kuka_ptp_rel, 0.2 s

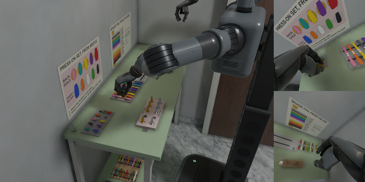R joints 76 132 -78 121 -83 50 -155, 436 -423 353, -1 0 -100, 97 -25 -1, 22, tips 17 28 124, 25 66 125, 6 66 124, -13 40 66. L joints 65 78 -99 129 23 -67 113, 516 231 129, 3 1 -100, -93 -37 -4, 2, tips 17 -38 123, 24 -58 125, 6 -55 124, -14 -42 56. Torso joints 739. Base. Camera -5 1107 790, 38 -75 -54, -89 -45 0

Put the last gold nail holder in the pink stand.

R: PTP_REL {A1 0.02, A2 0.07, A3 0.05, A4 0.10, A5 -0.01, A6 0.04, A7 0.05}
R: GRIP(21.9)
L: PTP_REL {A1 -4.17, A2 8.05, A3 -3.68, A4 8.72, A5 -11.22, A6 4.56, A7 -1.69}
L: GRIP(0.0)
